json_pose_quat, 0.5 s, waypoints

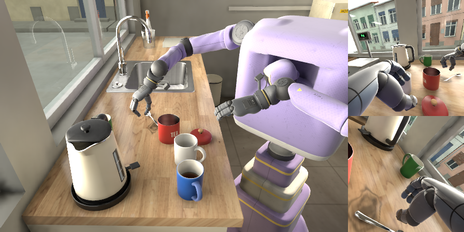R 489 -455 56, 1 0 -100, 96 -27 1, 26, tips 17 19 105, 26 61 106, 7 61 106. L 399 -99 159, 4 -62 -79, -96 18 -19, 36, tips 17 -14 106, 26 -66 106, 7 -66 106. Camera 992 276 579, -58 -62 -53, -72 69 -1
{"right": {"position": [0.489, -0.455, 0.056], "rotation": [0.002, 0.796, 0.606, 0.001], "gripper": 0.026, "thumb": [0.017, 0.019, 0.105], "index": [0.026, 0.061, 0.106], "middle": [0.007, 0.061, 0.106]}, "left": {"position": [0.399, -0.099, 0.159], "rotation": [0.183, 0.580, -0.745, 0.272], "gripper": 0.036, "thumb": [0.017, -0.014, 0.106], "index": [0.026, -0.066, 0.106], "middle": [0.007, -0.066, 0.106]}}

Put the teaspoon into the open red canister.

{"right": {"position": [0.448, -0.437, 0.031], "rotation": [0.000, 0.764, 0.645, 0.002], "gripper": 0.019, "thumb": [0.017, 0.022, 0.105], "index": [0.026, 0.058, 0.106], "middle": [0.007, 0.058, 0.106]}, "left": {"rotation": [0.184, 0.577, -0.748, 0.272]}}
